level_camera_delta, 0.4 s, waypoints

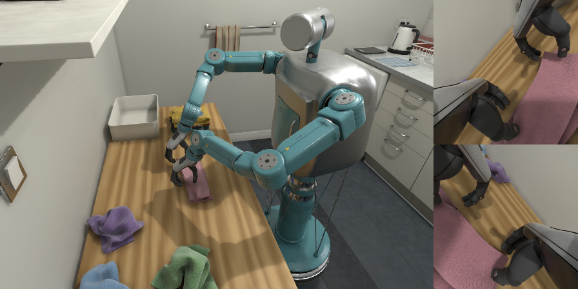R -162 729 962, 16 98 7, -89 18 -41, 42, tips 15 18 124, 21 75 126, 4 75 125. L -116 729 810, 18 98 0, 98 -18 2, 41, tips 15 -19 124, 21 -75 125, 4 -75 125. Base. Camera 772, 0 56 83, 100 0 0

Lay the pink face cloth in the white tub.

R500520495500499501499t500499500i500500500m500501500 L502522503500500500501t500500501i500499500m500499500 B500500500
